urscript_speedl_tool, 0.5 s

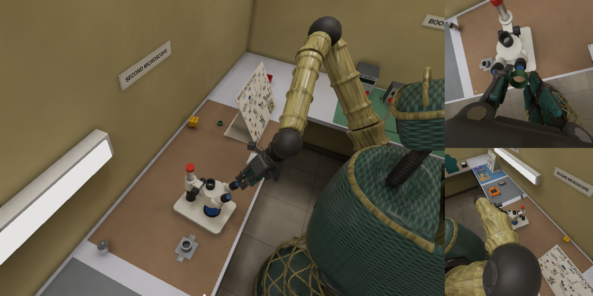R 140 749 566, -39 92 9, 79 28 55, 32. Base. Camera 1020, 5 72 69, 100 -7 0

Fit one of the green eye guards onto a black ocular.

speedl(in_tool([0.016, 0.000, 0.049, 0.00, -0.02, 0.01]), a=5)
rq_move(193)
set_base([0.000, 0.000, 0.000])
